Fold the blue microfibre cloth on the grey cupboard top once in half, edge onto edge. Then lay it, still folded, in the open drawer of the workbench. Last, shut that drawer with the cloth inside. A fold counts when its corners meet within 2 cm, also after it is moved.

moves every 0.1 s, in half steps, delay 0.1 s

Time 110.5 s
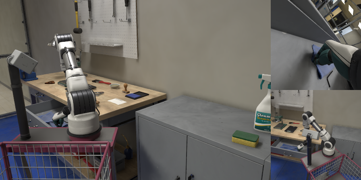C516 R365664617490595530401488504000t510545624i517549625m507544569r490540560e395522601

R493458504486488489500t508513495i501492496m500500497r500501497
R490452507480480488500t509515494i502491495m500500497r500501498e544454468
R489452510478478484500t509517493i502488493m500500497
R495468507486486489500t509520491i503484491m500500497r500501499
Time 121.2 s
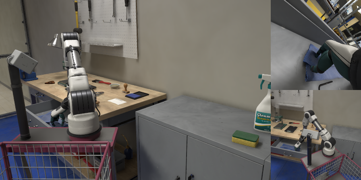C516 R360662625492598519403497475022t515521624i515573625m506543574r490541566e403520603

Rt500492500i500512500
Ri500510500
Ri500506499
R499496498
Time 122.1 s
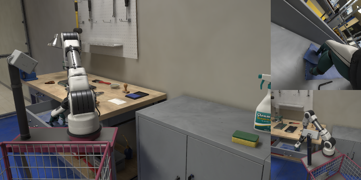C516 R360662625492598519403497474036t515513624i515583625m506543574r490541566e403520603

Rt501514499i501488500r500500497
Rt500509499i500492500m500500497
R501498497t500504500m500500497r500500497
Rm500500497r500500497
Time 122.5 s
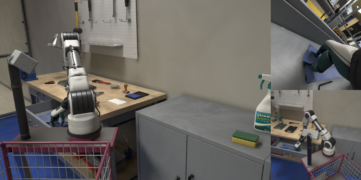C516 R360662625492598519403497474017t516526623i516572625m506543571r490541563e403520603

Rt500503500i500497500m500500497
Rt500511498i501489498r500501499
R499498498t502520494i503480494m500501498r500501498
Rt502521493i503479493m500501497
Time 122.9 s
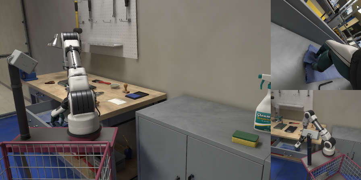C516 R360662625492598519403497475007t516532622i516565624m506543567r490541560e403520603

Rt502515495i502485495r500501498
Rt501512496m500501497r500501498
Rt501513496i502487496r500501498
Rt501514495i502486495
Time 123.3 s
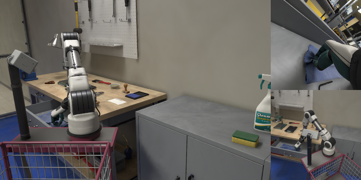C516 R360662625492598519403497475000t516541621i517557622m506545564r490542557e403520603

Rt501515494i502485494
Rt501516494i502484494
hold
Ri501483493
Rt501517493i501482492
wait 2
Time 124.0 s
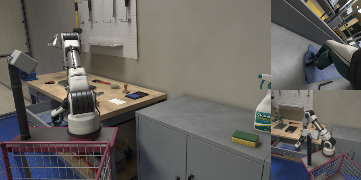C516 R360662625492598519403497475000t515542622i516557623m506545563r490543556e403520603

Rt502518492i503481492
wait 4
R499496498
R500486500498500496500
R498474501497500495500
R497464499495498494500
R497462499494496492500
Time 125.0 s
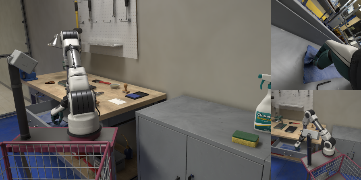C516 R360660625494598518403499474000t515542622i516557624m506545563r490543556e403518601

R495460503491492491500
R492460502491488491500
R496474502494492492500
hold
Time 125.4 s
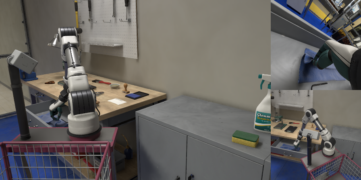C516 R359651626499599512405503468000t516542622i516557624m506545563r490543556e402513595

hold
R501496497
hold
hold
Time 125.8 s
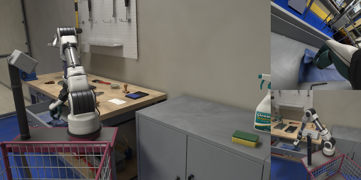C516 R360651626500599511405504468000t516542622i516557624m506545563r490543556e401513594

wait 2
R500482504499494498500
R499464512499490494500
R499454516498486492500
R500454518497486490500
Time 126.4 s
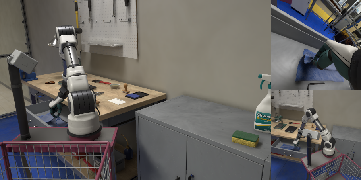C516 R360646627502599511407506463000t516542622i516557624m506545563r490543556e400511592

R505456522499488489500
R507462523503490487500
R510466524502490486500t502519492
R509472522500490487500
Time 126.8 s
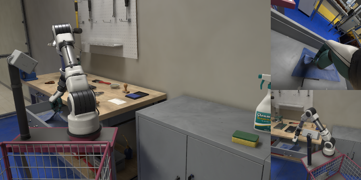C516 R361639632508599511411512456000t516542622i516557624m506545563r490543556e398508587

R505482515i503481492
R503492505501498497500
Ri504480491
Rt502520491
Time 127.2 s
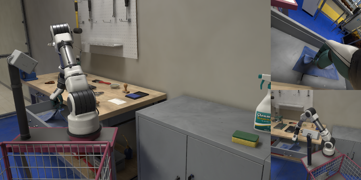C516 R363636635514598511414517452000t516542622i516557624m506545563r490543556e396508586

hold
hold
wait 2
R487506484501504502500
R474516471500508504500
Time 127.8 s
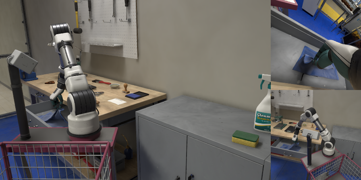C516 R362636635513598511414517453000t516542622i516557624m506545563r490543556e396508586

R465524462500508504500
R465528462499510507500
R465534462498510510500
R468538469496508513500
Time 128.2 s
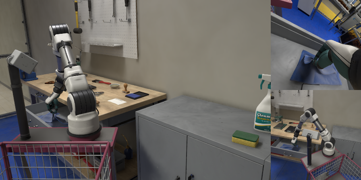C516 R356641628511599510411514457000t516542622i516557624m506545563r490543556e394509586

R473540473496506513500
R477540478495506512500
R484538481496506509500
R486534487497506508500
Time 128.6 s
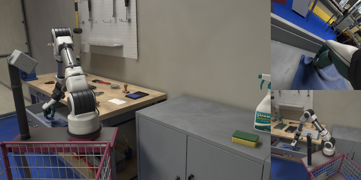C516 R349650622502600506407504463000t516542622i516557624m506545563r490543556e394513592

R490534489497504508500
R493530490497504508500
R496518493
hold
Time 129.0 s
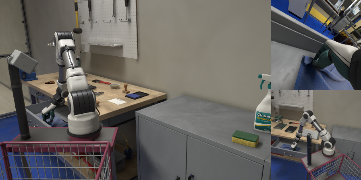C516 R347658620497600504406498466000t516542622i516557624m506545563r490543556e395519598

R499498498
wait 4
R508480507503498496500
R518462518503494492500
R524446526503492489500
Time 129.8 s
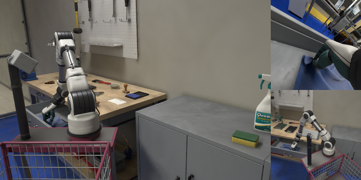C516 R348656622498600505406500465000t516542622i516557624m506545563r490543556e395519598

R531438534504490487500
R535438538506490486500
R539446541504492487500
R539456541503494487500
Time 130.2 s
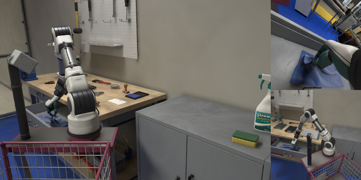C516 R356644629507599509409510459000t516542622i516557624m506545563r490543556e395512590

R537464537503494489500
R528474528503496492500
R515484517502498495500
R508494507
